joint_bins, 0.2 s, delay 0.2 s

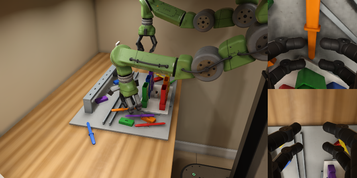R joints 14 -11 75 43 129 136 -65, 508 -303 140, 0 0 -100, -100 0 0, 32, tips 18 -24 147, 18 24 146, -18 24 147, -18 -24 147. L joints -7 -3 48 49 143 124 -87, 491 117 17, -12 -10 -99, 62 -78 0, 19, tips 18 17 131, 18 -18 130, -18 -17 131, -18 17 131. Torso joints 817. Base. Camera 297 865 549, 21 -85 -49, -97 -24 0

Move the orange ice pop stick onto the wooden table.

128 128 128 128 128 128 128 66 128 128 128 128 128 128 128 128 128 128 128 128 128 128 128 128 128 128 128 10 128 127 128 128 130 128 128 130 128 128 126 128 128 128 128 128
